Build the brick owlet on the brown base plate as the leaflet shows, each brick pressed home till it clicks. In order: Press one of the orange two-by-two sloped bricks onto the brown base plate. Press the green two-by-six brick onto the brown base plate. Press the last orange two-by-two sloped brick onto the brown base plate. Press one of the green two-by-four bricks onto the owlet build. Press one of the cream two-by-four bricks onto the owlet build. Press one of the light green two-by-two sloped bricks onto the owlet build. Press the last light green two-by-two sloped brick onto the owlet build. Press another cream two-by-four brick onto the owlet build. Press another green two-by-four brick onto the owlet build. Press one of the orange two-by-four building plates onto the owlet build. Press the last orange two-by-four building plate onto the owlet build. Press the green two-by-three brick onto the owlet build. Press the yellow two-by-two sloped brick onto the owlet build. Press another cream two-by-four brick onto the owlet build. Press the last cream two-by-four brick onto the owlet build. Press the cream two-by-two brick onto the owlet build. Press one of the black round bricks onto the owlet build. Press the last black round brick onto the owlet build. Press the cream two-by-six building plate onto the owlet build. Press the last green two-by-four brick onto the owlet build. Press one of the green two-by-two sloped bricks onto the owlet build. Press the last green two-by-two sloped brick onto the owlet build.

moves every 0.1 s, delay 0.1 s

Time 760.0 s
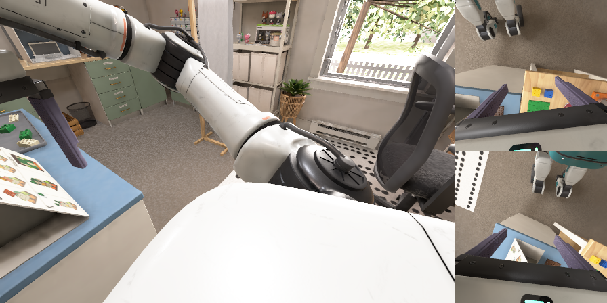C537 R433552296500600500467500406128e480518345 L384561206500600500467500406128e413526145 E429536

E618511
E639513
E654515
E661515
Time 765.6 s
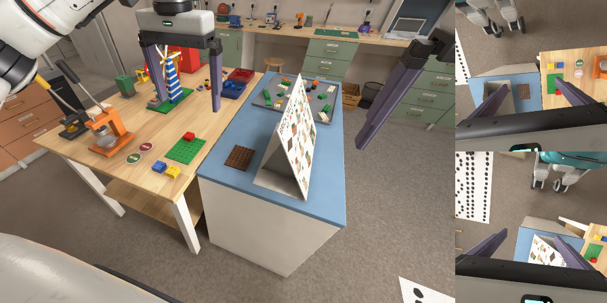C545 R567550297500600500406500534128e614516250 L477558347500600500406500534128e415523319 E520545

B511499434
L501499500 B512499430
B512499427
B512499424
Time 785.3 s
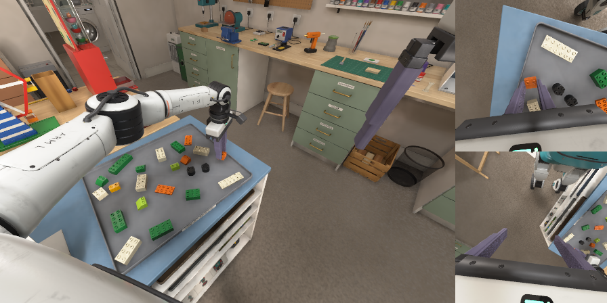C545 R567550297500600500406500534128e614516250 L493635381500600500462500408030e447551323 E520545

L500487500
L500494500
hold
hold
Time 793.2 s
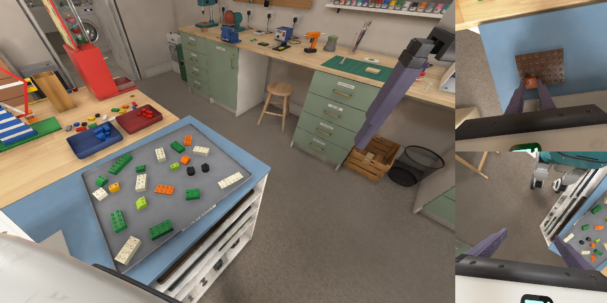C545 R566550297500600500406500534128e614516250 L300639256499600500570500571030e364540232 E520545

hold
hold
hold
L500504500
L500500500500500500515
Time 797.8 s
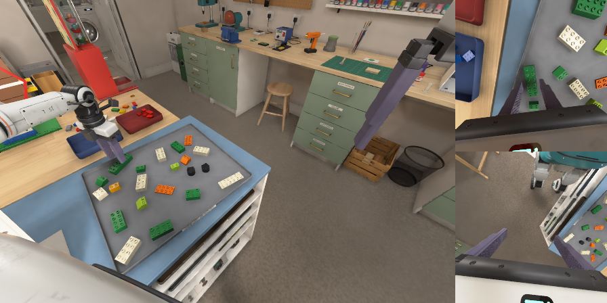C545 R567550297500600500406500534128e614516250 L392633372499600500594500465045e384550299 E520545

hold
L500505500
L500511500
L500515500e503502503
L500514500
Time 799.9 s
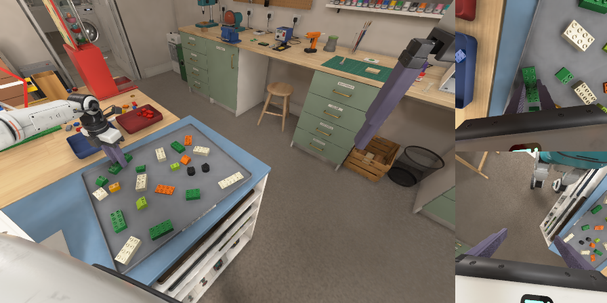C545 R567550297500600500406500534128e614516250 L392640372500600500594500465030e386552300 E520545

L489472487500502499500
L478479475500503500500
L469491464499504500500
L464498460499504499500
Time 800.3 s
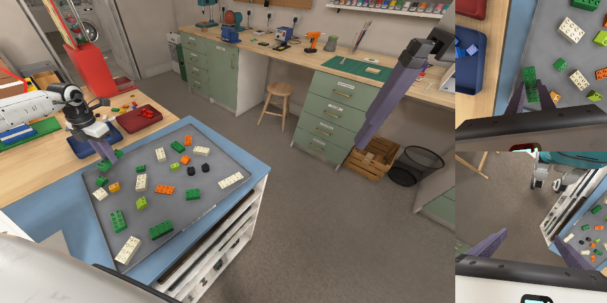C545 R567550297500600500406500534128e614516250 L388630368500600501593500463030e378546292 E520545

L464500459500505499500
L465500459500505500500
L464500460499505500500
L464500460499505500500
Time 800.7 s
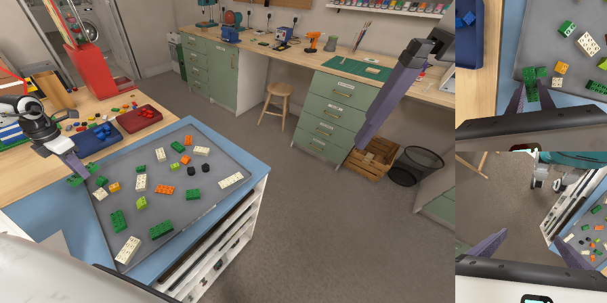C545 R567550297500600500406500534128e614516250 L371629348500600501590500456030e369539276 E520545

L464500459500504500500e491485467
L464500459500504500500
L465500460500505500500
L464501459499505500500
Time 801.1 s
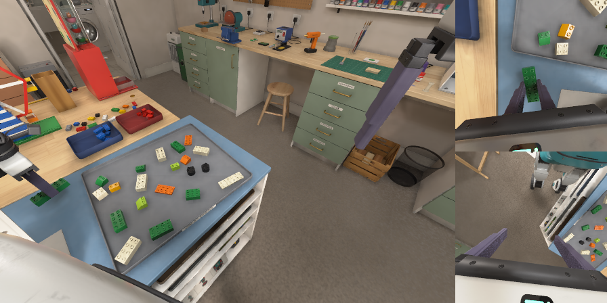C545 R567549297500600500406500534128e614516250 L355629330500600501586500450030e365531261 E520545

L464500460499504500500
L464500460499504500500e499495477
L464500459500505500500
L464500459500505500500
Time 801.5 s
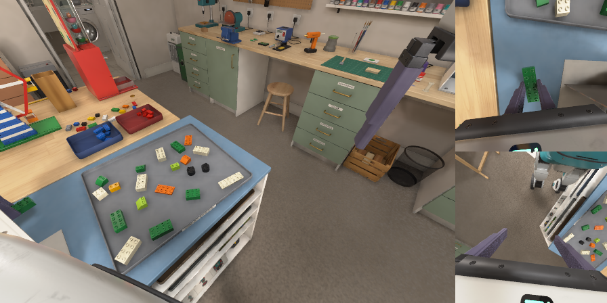C545 R567549297500600500406500534128e614516250 L339629312500600500582500443030e364527250 E520545

L464500459500505501500
L464500460500505501500
L464500460499505500500
L464500460499504500500e499511489
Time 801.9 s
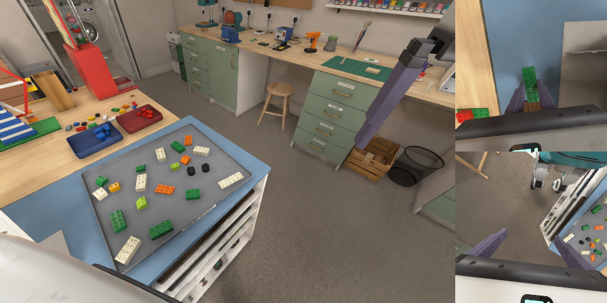C545 R567549297500600500406500534128e614516250 L323629294500600500578500437030e365526242 E520545

L465501461500504500500
L466501462500505501500
L469502465499505501500
L477505474
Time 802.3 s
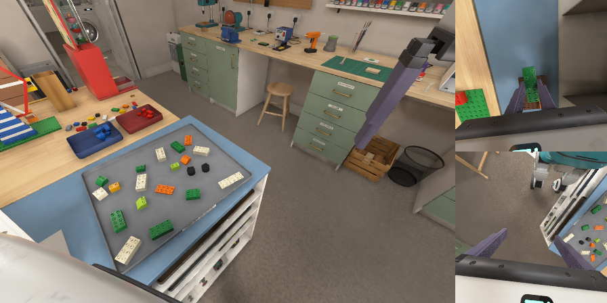C545 R567549297500600500406500534128e614516250 L307630276500600500573500432030e364532238 E520545

L485508484500502500500
L492506492
L497503497
hold
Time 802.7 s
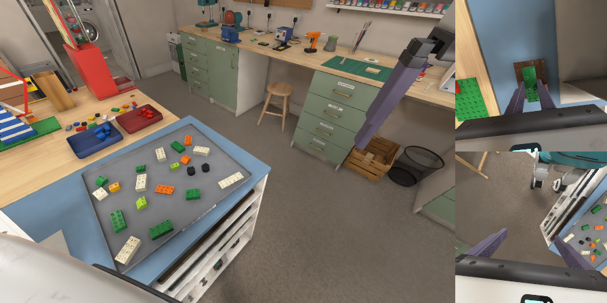C545 R567549297500600500406500534128e614516250 L300632268501600500571500430030e364537239 E520545

hold
hold
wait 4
L500504500
L500508500
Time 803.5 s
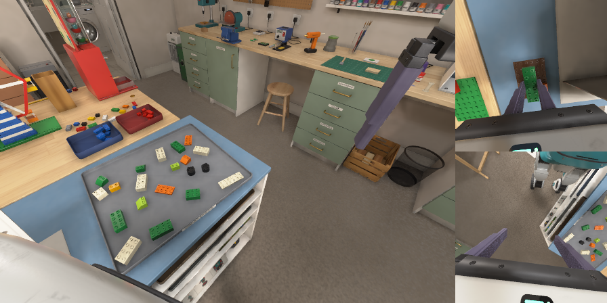C545 R567549297500600500406500534128e614516250 L300632268500600500571500430030e364538240 E520545

L500511500
L500512500
L500510500
L500507499
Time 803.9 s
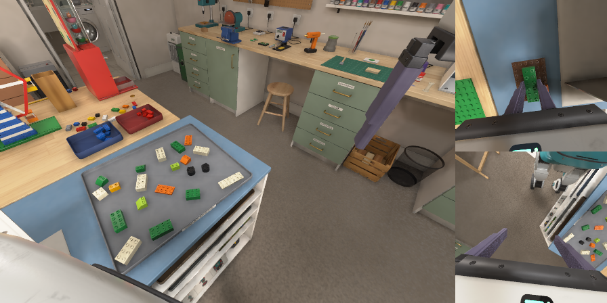C545 R567549297500600500406500534128e614516250 L300637268500600500571500430030e364541241 E520545

L500504499
L500504500
L500505500
L500507500
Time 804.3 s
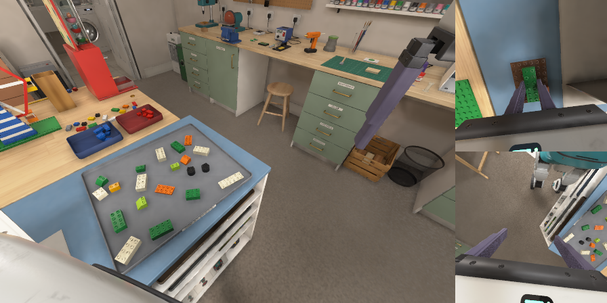C545 R567549297500600500406500534128e614516250 L300639268500600500571500430030e364542241 E520545

L500510500
L500514500
L500517500
L500519500e502513499
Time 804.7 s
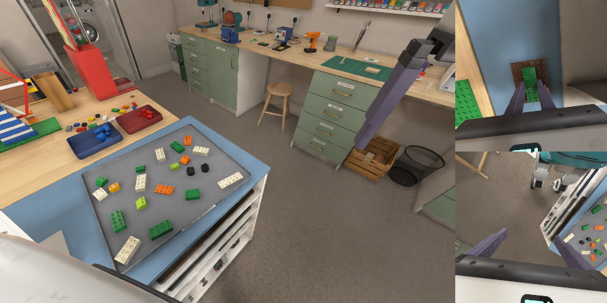C545 R566550297500600500406500534128e613516250 L299640268500600500571500430030e363544242 E520545

L500517500
hold
hold
hold
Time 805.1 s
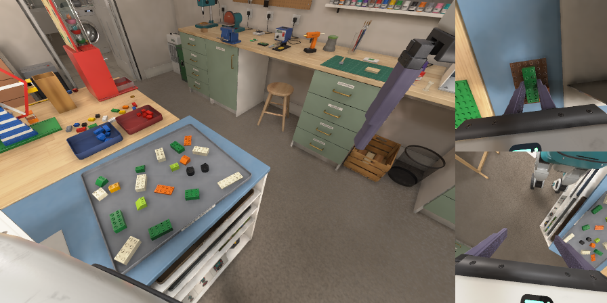C545 R566550297499600500406499534128e613516250 L299641268500600500571500430030e362546243 E520545

L500508500500500500500
L500501500500500500515
L500500500500500500512
hold
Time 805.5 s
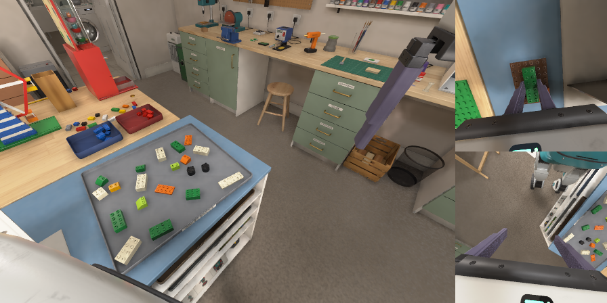C545 R567549297500600500406500534128e614515250 L300640268500600500571500430030e364544241 E520545

hold
hold
hold
L500498500
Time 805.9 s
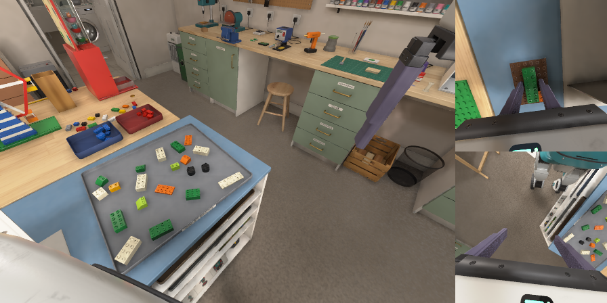C545 R567549297500600500406500534128e614515250 L300641268500600500571500430042e364544240 E520545

L500493500
L501487501
L508479505
L517474512
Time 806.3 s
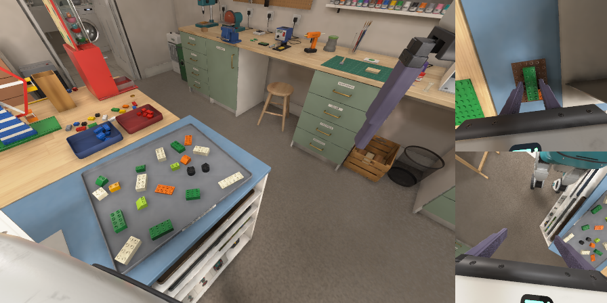C545 R567549297500600500406500534128e614515250 L301636268500600500571500430042e364541240 E520545

L529481522500499500500
L539493531500498499503
L543500535e503483498
L543501535500499499500e502488501
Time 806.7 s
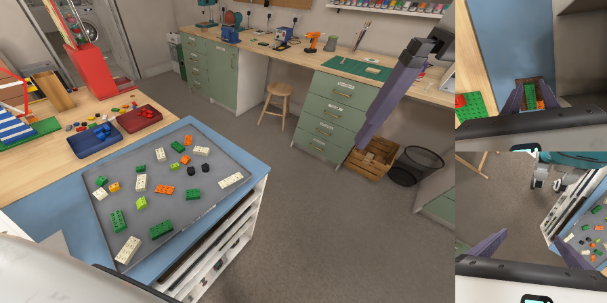C545 R567549297500600500406500534128e614515250 L314630279499600500572500431042e365529235 E520545

L543500534501498500500e501489505
L544500534501498499500e501490508
L544501534500498499500e500494512
L543501534e499497515
